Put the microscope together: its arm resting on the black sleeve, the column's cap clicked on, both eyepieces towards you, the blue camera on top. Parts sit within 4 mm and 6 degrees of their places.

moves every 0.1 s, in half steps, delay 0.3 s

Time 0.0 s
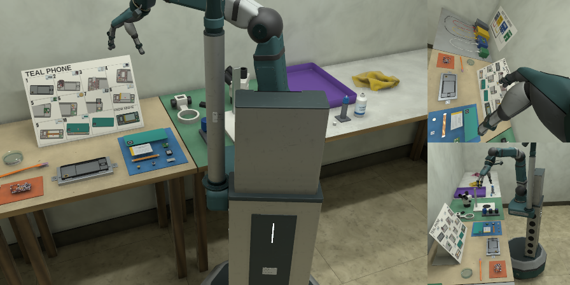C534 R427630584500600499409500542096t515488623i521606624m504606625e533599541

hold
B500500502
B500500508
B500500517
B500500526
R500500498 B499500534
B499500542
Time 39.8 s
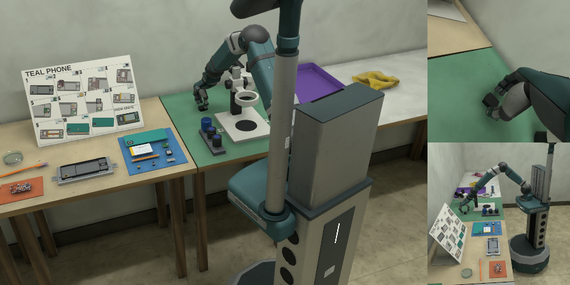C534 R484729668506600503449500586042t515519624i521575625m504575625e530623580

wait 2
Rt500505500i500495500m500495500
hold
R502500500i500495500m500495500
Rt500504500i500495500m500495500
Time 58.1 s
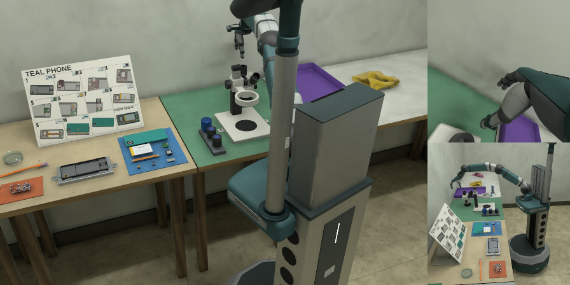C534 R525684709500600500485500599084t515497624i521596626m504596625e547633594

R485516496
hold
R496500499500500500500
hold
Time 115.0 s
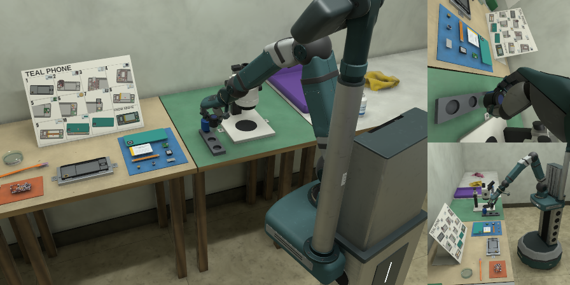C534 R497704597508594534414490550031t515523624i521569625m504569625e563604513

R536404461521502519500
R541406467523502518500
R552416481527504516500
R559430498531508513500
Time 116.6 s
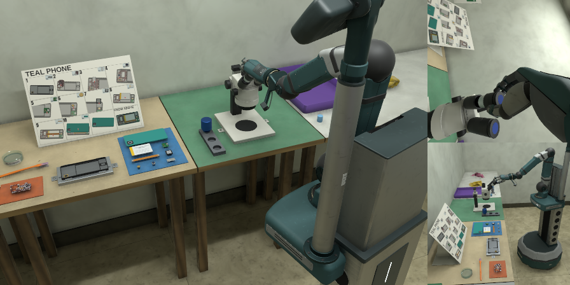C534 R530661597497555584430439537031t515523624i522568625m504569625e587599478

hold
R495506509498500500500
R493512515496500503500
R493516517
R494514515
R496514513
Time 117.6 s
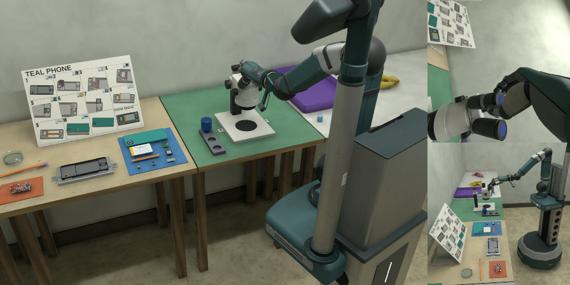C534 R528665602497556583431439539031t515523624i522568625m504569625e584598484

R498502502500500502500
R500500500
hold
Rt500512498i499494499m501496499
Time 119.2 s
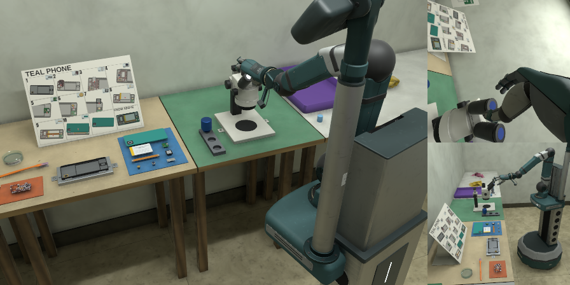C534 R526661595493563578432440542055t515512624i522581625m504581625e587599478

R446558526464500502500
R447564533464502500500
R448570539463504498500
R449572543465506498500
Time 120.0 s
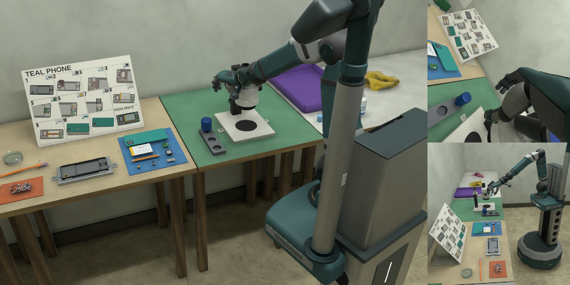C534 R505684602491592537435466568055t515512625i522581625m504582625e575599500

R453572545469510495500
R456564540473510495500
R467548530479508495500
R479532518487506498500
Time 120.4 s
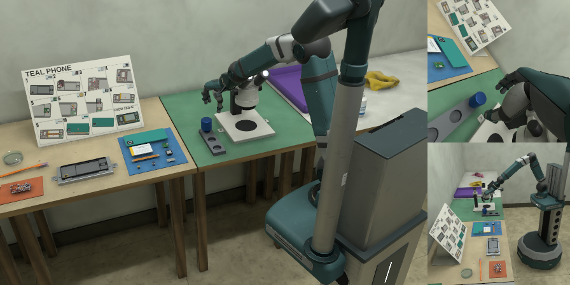C534 R495700611497599513439487578055t515512625i522581625m504582625e562606518

R489516508496502499500
hold
R500500500500500500500
hold
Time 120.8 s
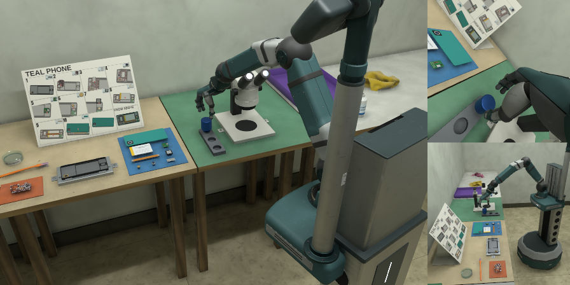C534 R489709616500600500443500582055t515512625i522581625m504582625e553615530

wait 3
R500512502
R502528502
R502540500
R502542500
R500536500
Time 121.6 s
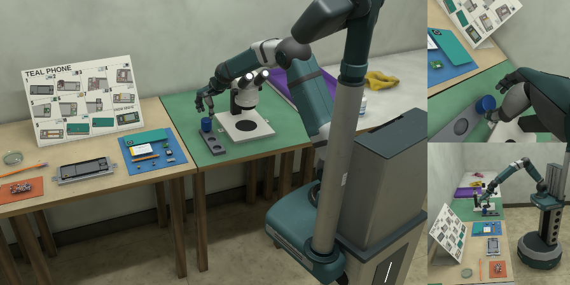C534 R489710616500600500443500582055t515512625i522581625m504582625e552615531

R500530500
R500518500
hold
hold
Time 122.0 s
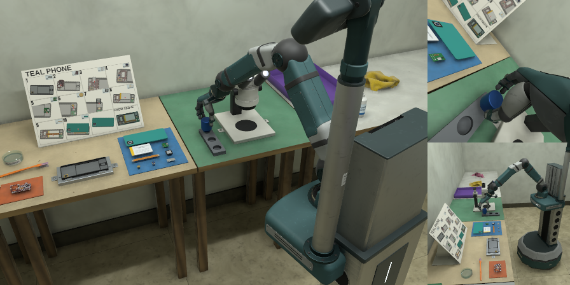C534 R489718616500600500443500582055t515512625i522581625m504582625e551618534

hold
Rt500505500i499495500m500495500
hold
Ri500495500m500495500
Rt500504500i500495500m500495500
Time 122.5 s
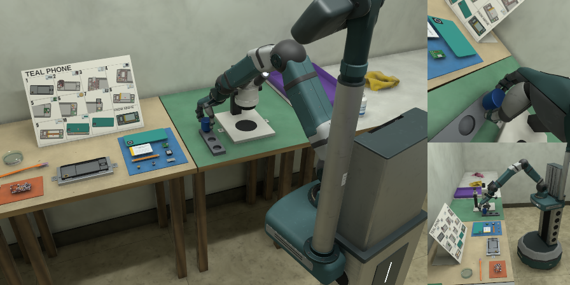C534 R489721616500600500443500582054t515512625i522581625m504581625e550619535

Rt500504500i500495500m500495500
Rt500504500i500495500m500495500
Rt499500500i500501500m500495500
Rt500503500i500499500m500499500
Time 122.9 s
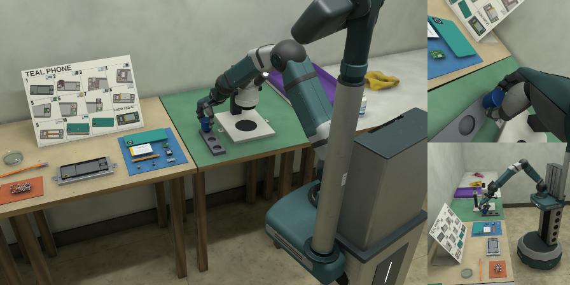C534 R489721616500600500443500582042t515518625i521574625m504574625e550619535

Rt500511498i500494499m500498499
Rt501518496i500489498m501496498
R500492500t501513497i500492498
R500474500t501513497i499490498m500494498
R502454502t501514497
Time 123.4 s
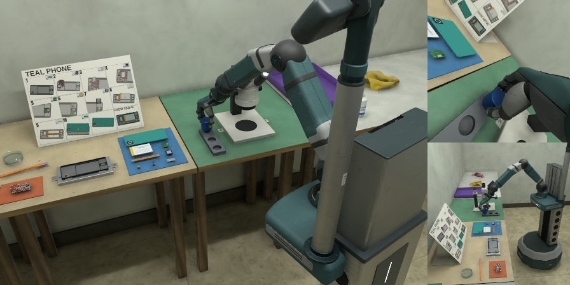C534 R489721616500600500443500582038t515519625i521573625m504572626e550619535

R508440501500502500500
R515426504500504502500t501516497i500490498m501494499
R522408508500506502500t502518497i500488498m501493499
R528396509498508502500t502519496m501493498
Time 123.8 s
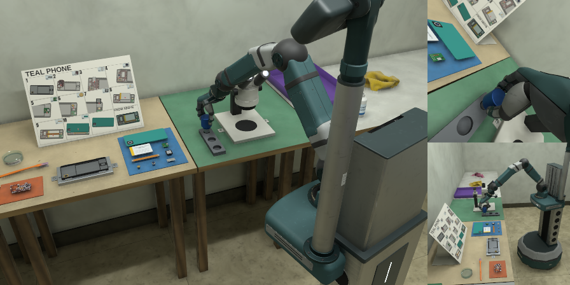C534 R489716616500600500443500582037t515520624i521572625m504571625e551617533

R530392511498508502500
R530390511498508502500i499488497
R530390511500508502500m500493498
R530390511500508502500
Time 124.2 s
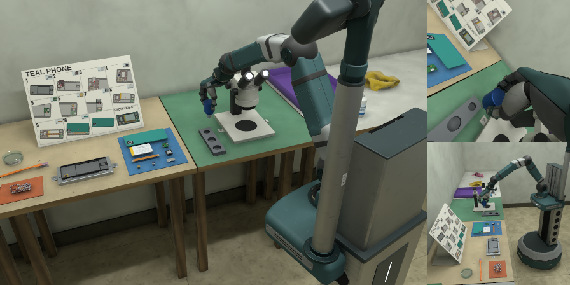C534 R493698618499600500447500585036t515520624i522572626m504571626e557611527

R530390511498508500500
R532392511498508500500
R537394512500508502500
R549402516500510502500
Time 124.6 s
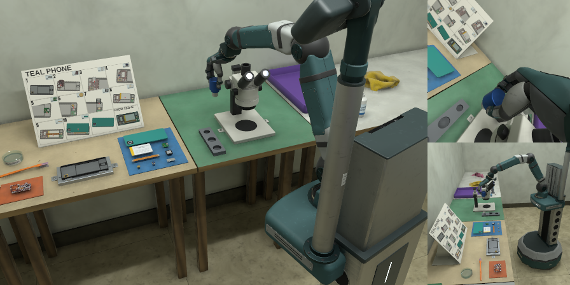C534 R499676620497600500452499588036t515520624i521572625m504571625e562607522

R565414521500512500500
R580440529502512498500
R589470531503512495500
R582494527501510496500
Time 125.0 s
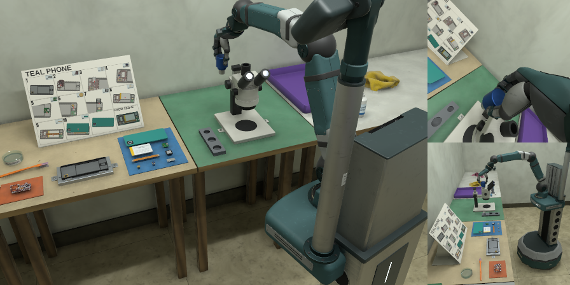C534 R506654622496600500457499590036t515520624i521572625m504571625e566605519

R562506520501506496500
R539508514502504498500
hold
hold
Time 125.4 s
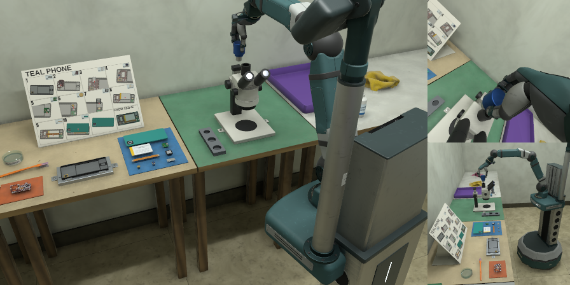C534 R523646628498600501465498594036t515520624i521572625m504571625e570605520

hold
hold
hold
hold
hold
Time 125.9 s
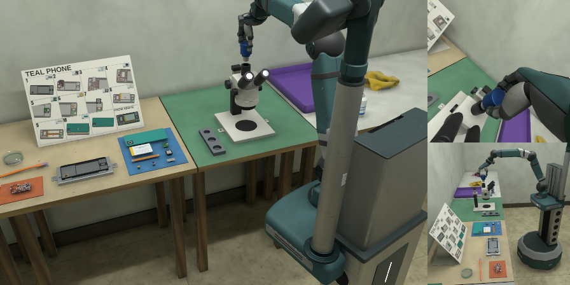C534 R527647630499600502467498594036t515520624i521572625m504571625e571604520

R502510502
R503520504
R501524504
R500522502498500500500
R500522500
R500522500
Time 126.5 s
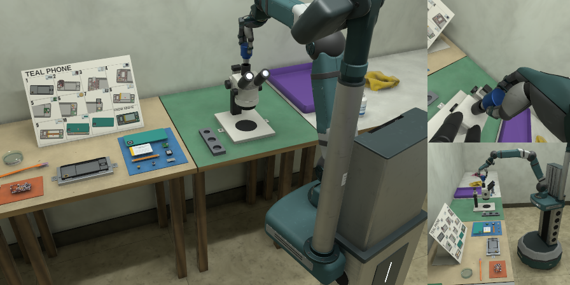C534 R528650630499600502467498594036t515520624i521572625m504571625e571605520

R500522500500500500500
R500522500
R501514504
R499504506
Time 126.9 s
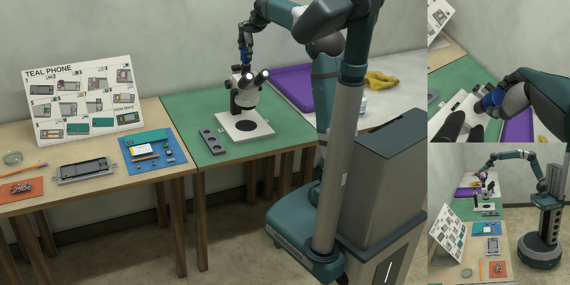C534 R528655630499600501467499594036t515520624i521572625m504571625e571605520

R497500509
R496500511
R499500506
R502500498
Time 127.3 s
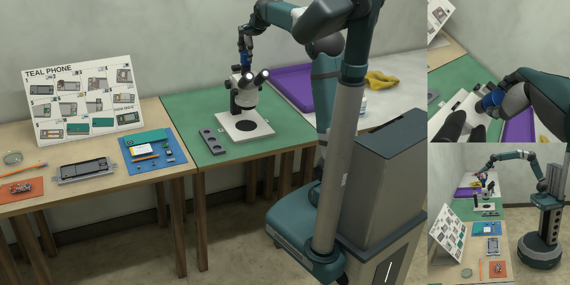C534 R528657631499600501467499594036t516520624i521571625m504570625e571605521

R503500493
R501500496
R502500498
hold
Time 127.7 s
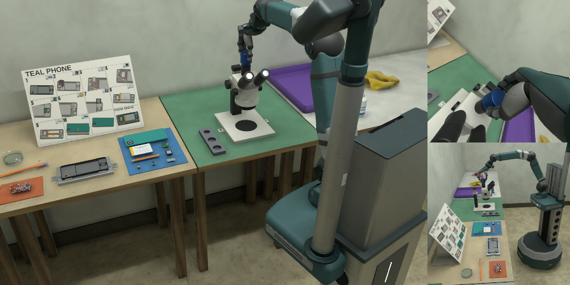C534 R528657631499600501467499594036t516519624i521571625m504570625e570605521

hold
R500500500
Rt502515497i499492498m500496498
Rt501505499i500497499m500498499
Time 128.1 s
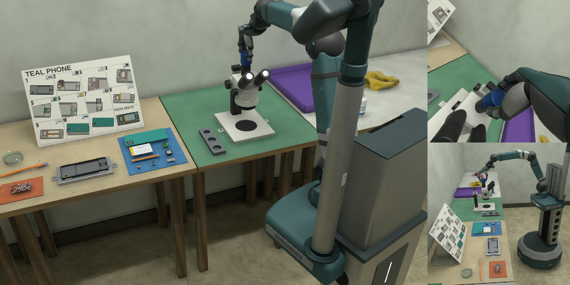C534 R528657630499600501467499594036t516519624i521571625m504570625e571605520

R500498500t500499500i500501500m500501500
R500496500t499497500i500503500m500503500
R500492500t500495500i500505500m500505500
R500478500t499490500i500511500m500512500
R501464496t500493500i500509500
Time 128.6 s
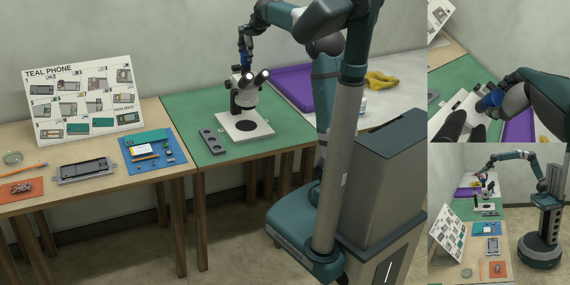C534 R528657630499600501467499594040t516518624i521572625m504571625e571605520

R508446476t500497500m500506500
R517436455
R522434437
R523444433
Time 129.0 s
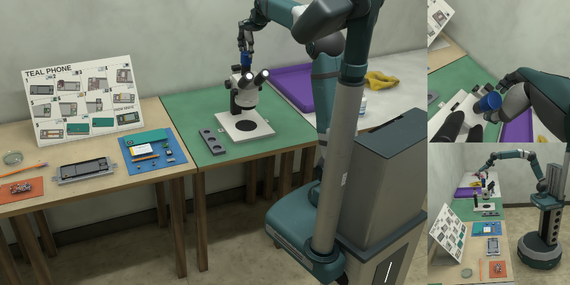C534 R528652630499600501467499594059t515509625i521583625m504583625e571605520

R519460444
R514474461
R507488481
hold
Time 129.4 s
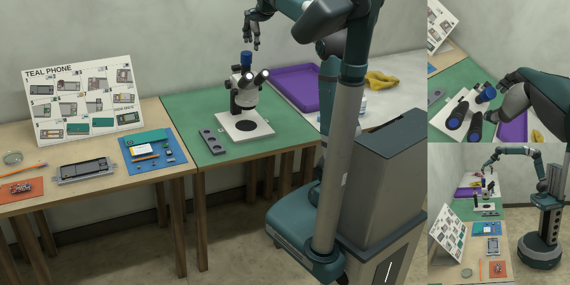C534 R532639617499600502467498594059t515510624i521583625m504583625e575601509

hold
hold
hold
hold
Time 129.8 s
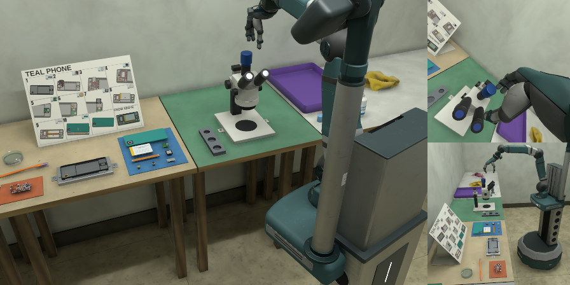C534 R534637613499600501467499594059t515510624i521583625m504583625e576600504

hold
hold
hold
hold
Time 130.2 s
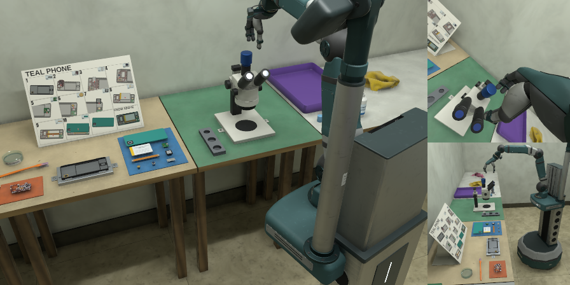C534 R534637614499600501467499594059t515510624i521583625m504583625e576600504

hold
hold
hold
hold
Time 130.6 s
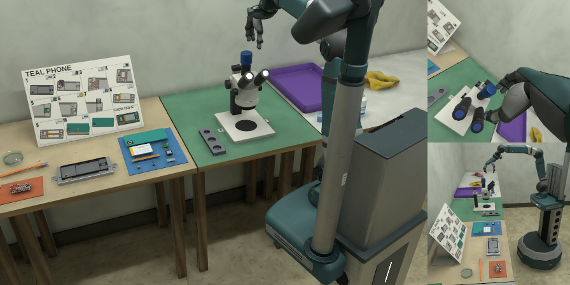C534 R534637614499600501467499594059t515510624i521583625m504583625e576600504

done
